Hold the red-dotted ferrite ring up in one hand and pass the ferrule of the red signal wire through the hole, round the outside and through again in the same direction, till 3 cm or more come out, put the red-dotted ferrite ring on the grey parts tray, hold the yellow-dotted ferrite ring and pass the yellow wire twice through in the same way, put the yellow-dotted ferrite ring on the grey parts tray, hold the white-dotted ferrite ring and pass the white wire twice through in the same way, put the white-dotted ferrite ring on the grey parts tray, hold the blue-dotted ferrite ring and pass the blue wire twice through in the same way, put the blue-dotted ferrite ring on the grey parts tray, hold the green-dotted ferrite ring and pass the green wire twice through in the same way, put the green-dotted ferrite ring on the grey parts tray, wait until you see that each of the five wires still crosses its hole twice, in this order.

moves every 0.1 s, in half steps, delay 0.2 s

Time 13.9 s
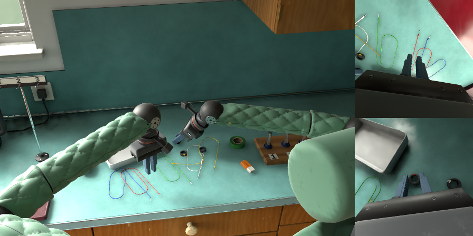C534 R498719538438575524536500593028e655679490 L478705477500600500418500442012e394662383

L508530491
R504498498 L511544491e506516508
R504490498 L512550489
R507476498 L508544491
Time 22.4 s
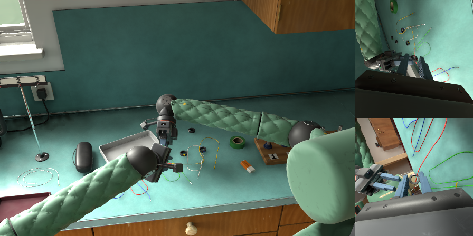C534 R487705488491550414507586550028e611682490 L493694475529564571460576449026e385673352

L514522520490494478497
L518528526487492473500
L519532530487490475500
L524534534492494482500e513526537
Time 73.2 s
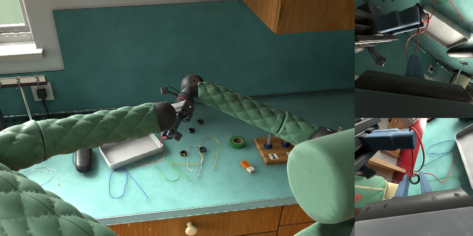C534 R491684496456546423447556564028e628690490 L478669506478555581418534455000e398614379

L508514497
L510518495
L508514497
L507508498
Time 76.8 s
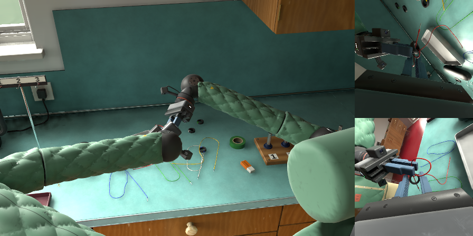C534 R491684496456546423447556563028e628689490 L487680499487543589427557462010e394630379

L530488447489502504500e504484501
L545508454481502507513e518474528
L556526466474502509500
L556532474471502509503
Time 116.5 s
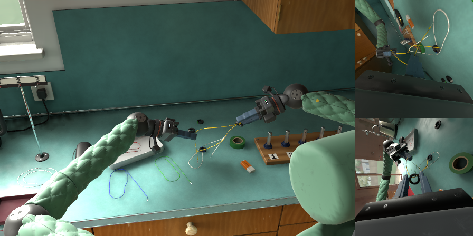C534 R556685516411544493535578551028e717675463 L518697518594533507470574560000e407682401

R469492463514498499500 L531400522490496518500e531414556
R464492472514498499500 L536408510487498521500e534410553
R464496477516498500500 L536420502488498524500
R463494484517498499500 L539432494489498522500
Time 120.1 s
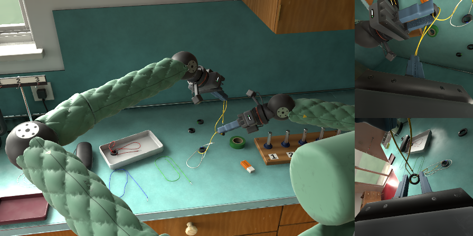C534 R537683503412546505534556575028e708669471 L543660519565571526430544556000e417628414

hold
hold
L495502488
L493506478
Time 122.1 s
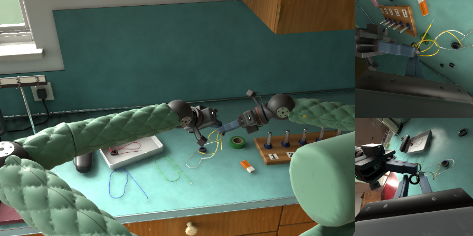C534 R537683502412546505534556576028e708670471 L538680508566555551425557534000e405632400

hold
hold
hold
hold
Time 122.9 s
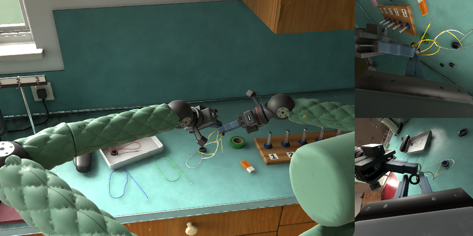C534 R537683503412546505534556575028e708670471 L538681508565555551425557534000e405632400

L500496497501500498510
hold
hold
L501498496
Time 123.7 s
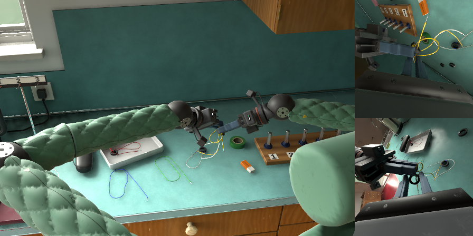C534 R537683503412546505534556575028e708670471 L538680508566555552425557534010e405632400

L465468464499500502506e477498465
L468484449502506507500e477498462
L477506438507512514513
L489530433509516521500
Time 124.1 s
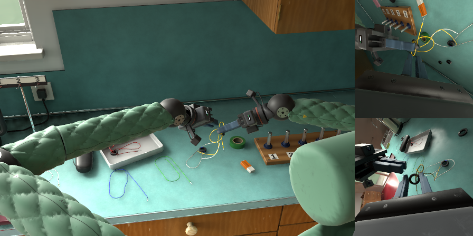C534 R537683503412546505534556575028e708670471 L532675503565555551425557534016e401632394

L497536439509516521503
L502532454507512516500
L502524467505510512500
L503510481503506508500e503498505
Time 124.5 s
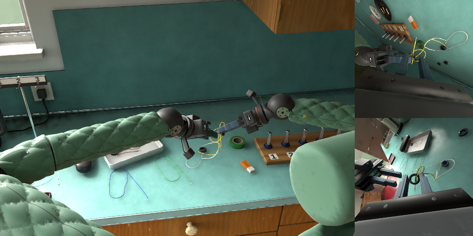C534 R537683502412546505534556576028e708669471 L530681491563561548423544546026e397632386

hold
L501496496
hold
hold
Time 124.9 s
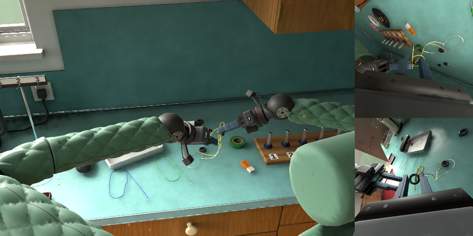C534 R537683502412546505534556575028e708670471 L530684488562563547422539549026e397631385

hold
L504498498
hold
hold
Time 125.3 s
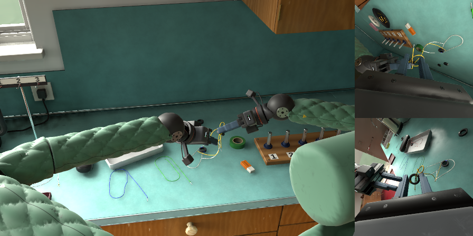C534 R537683503412546505534556576028e708669471 L530684488562563547422540549026e397631385

hold
L507504501498496496500
L516514506497490492497
L526524512496486489500
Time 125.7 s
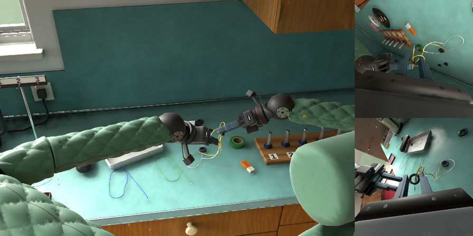C534 R537683503412546505534556575028e708669471 L530684488562563547422540549026e397631386

L530530518498484487500
L533530520498488490500
L530528520500494494500e520528544
L526522519e523514541
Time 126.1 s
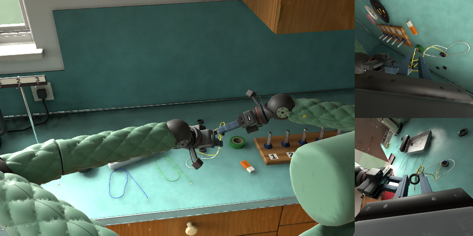C534 R537683503412546505534556575028e708669471 L536689491562559552421547540023e399635391

L521516513e521510534
L512506505e513508522
hold
hold
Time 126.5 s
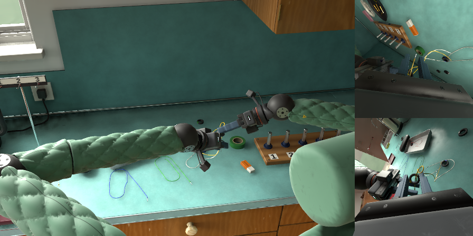C534 R537683503412546505534556575028e708670471 L541694495562558553422548539023e402639397

L498500496500500500477
hold
hold
hold
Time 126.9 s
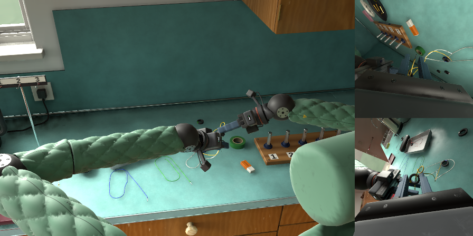C534 R537683502412546505534556575028e708669471 L541694495562558553421548539023e403639398

R498496499 L501498496
R500490506 L498500490497502503500
R502484513 L496504483496506505500
R503480518 L496504480495508506500
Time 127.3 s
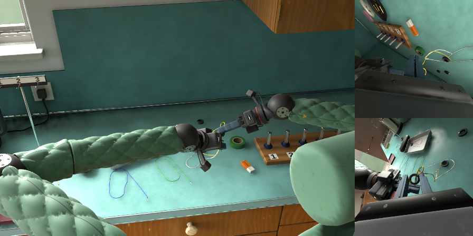C534 R537683503412546505534556575028e708669471 L541694495562559552421548539002e403639398

R503480518 L495506478493508508500
R503480521 L495506478493508508500
R503480521 L495508478495510509500
R502482520 L496506480495510509500
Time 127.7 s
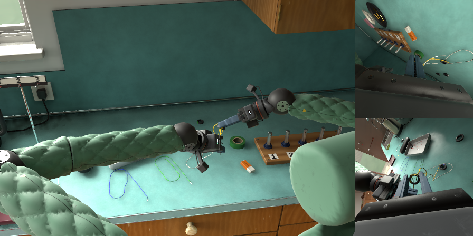C534 R538679507411546505534556576028e708669471 L540696491561564547421546541002e403635397

R503482515 L496506480493508508500e503490505
R502488510 Le505494507
L499500492499502502500
hold
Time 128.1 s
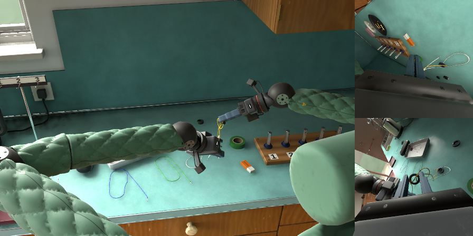C534 R539676511412546505534556576028e707668472 L538697488561568541421544544002e403633397

L500496497
hold
hold
hold
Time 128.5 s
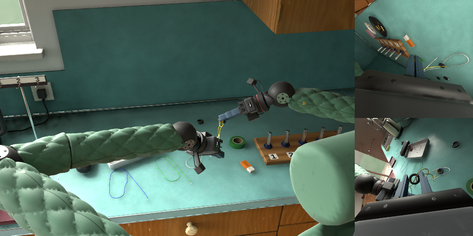C534 R539676512412546505534556576028e707668472 L539698488561569540422543544002e403632397

R501498498
hold
hold
hold
L500498497500500500520
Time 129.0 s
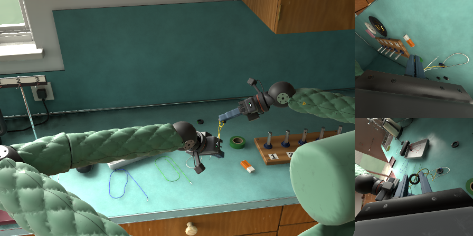C534 R539676512412546505534556575028e707668472 L539697488561569540422543544002e403632397

hold
hold
hold
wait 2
R495490496501500498500 L497492495
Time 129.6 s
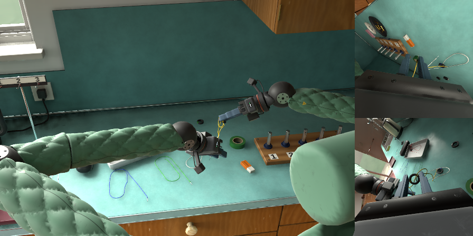C534 R539676512412546505534556575028e707668472 L538698488561569540422543544022e403632397

R488480495504500495500 L488484490
R477464496508500491500 L476472482
R466446494510502488500 L467462474
R450432494513502485500e436446540 L464460474
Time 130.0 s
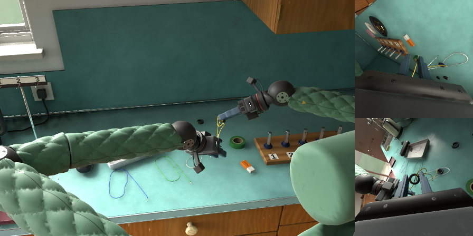C534 R539676512412547505534556576028e706667473 L538697487561569540422543544022e402631395

R437430493517502483500e421436546 L471464478e486492470
R421444493517502480500e403440549 L473478482497500503497
R407462494516502482500e386448550 L469490484495498509500
R400486496514502483500e388458544 L452502480490496515491
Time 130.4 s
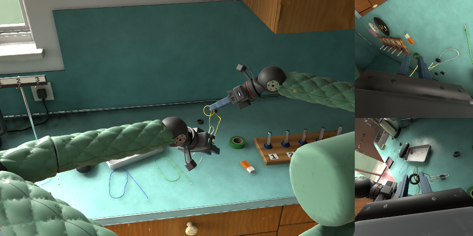C534 R529664511417555511540545580028e696656479 L531689483561569540422543544022e398630387

R398500497516502485500 L433508471483496523500
R397500494516502485500 L412508464479494527500
R399502492515502486500 L399508458479494527500e484490454
R399504492513502485500 L392510454479494527500e483488449
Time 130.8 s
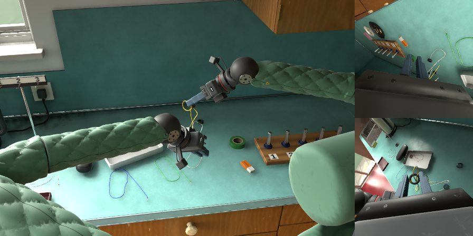C534 R509660511425564518546530584028e674645488 L521690479553577536417538540013e395626380

R399504495515502486500 L390508453478494529500
R402506495515502486500e377476511 L392508454478494529500
R403506496515500486500e375470504 L392508457477494527500
R406504496512500486500 L390508456478494529500
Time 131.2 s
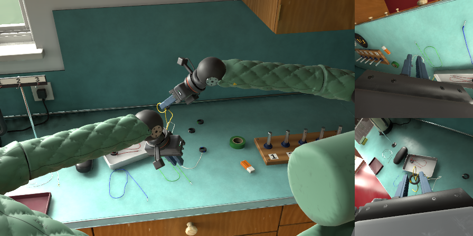C534 R487661510433569525549517586028e650638493 L499692470536590526409527531013e391624368

R416502497510502488500 L389508455478494529500e490498462
R434500497511502491500 L395506457479496527500e495496472
R456498496508500494500 L403504459479496527500e495498478
R476498498505500497500 L421502466483496523500e496502483
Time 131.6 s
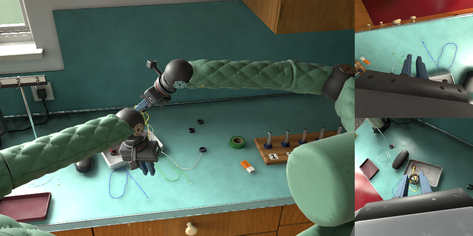C534 R467663510440574531551505586028e627632493 L476694462517598513404514525013e388623357

R492496501 L443500477487496518500
L468498485492498512500
R504496498 L485500493
R503498497
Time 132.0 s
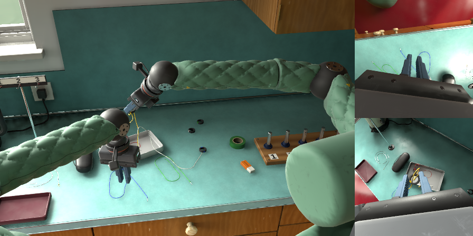C534 R460663510443574534551499586028e619629492 L460695456504600503402503521013e387623351

hold
hold
hold
hold
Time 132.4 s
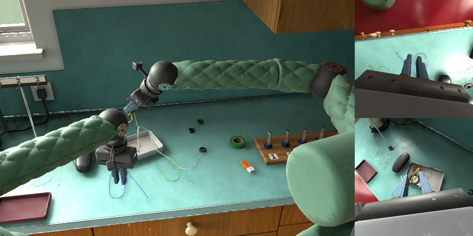C534 R460663510442574534551499586028e619629492 L457696454500600501402500521013e387623350

R508496499 L506496500
R508494499
hold
R504496498
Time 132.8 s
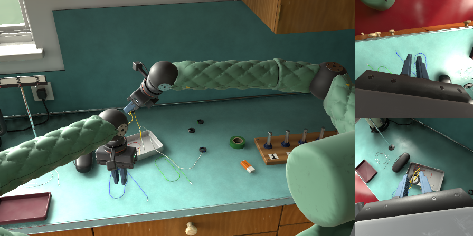C534 R460663510442574534551499586028e619629492 L457696455500600501402500521013e387623351

hold
hold
hold
hold
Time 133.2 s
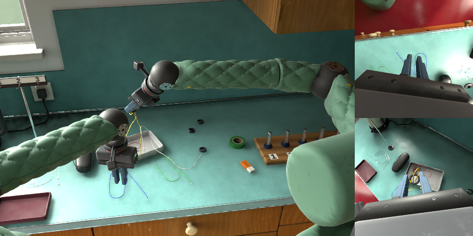C534 R461663510442574534551499586028e619629492 L457696455500600501402500521013e387623351

hold
hold
hold
hold
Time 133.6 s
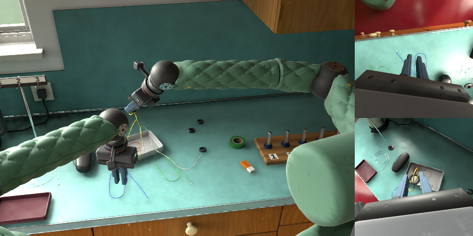C534 R461663510442574534551499586028e619629492 L457696455500600501402500521013e387623351

hold
hold
hold
hold
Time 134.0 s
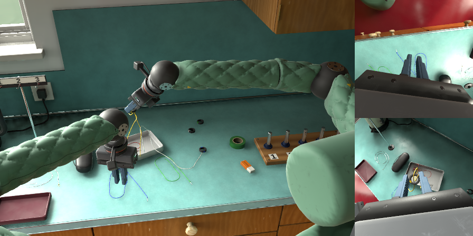C534 R461663510442574534551499586028e619629492 L457696455500600501402500521013e387623351

hold
hold
L507496516510496498500
L513496534522492495503
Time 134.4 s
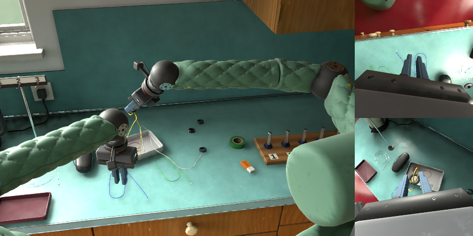C534 R461663510442574534551499586028e619629492 L457696455500600501402500521013e387623351

L516494548531490492500
L518494555536488492500
L519492558538488493500e499512507
L519494558539488491503e501510508
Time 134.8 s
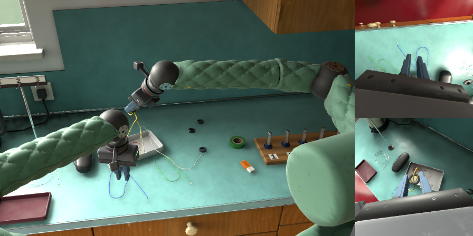C534 R461663510442574534551499586028e619629492 L459695461503599513401501516016e386625350

L519492558539488491500
L518492555539488491500
L517490557539488491500
L516490556536488492504
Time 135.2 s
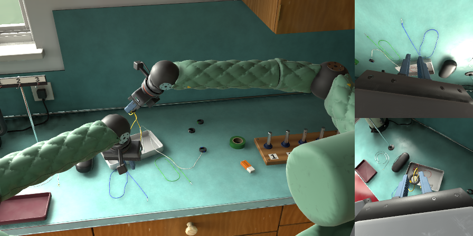C534 R461663510442574534551499586028e619629492 L462695473506592539400503508019e386627350

L516490556536488492500
L518490553536490492500
L516490546532490493500e502520525
L514490536528492495500e502518523
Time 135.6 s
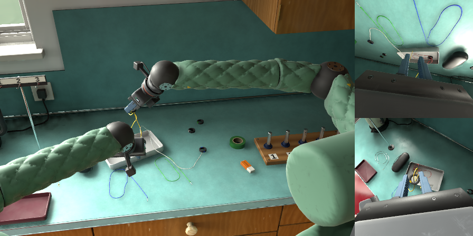C534 R461663510442574534551499586028e619629492 L465693485507579561400508501023e385631352

L510492525521494497500
L507494516514496496500
L503494508507498498500
L503496503
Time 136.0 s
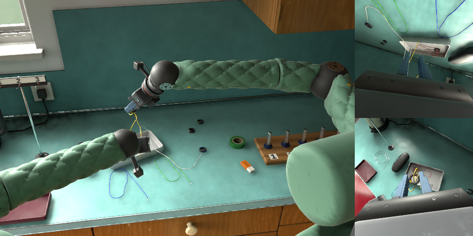C534 R461663510442574534551499586028e619629492 L467692493506565575401513497023e385634355

hold
hold
L506506508
L508518518500500500494
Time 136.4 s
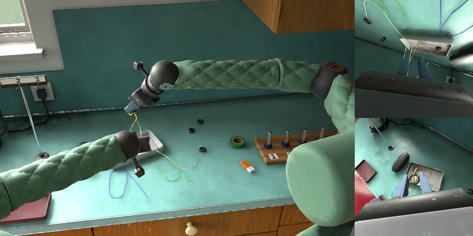C534 R461663510442574534551499586028e619629492 L467692494506563577401514496023e385635355

L512532532
L511538539502500501492
L511538539e514512554
L510532535
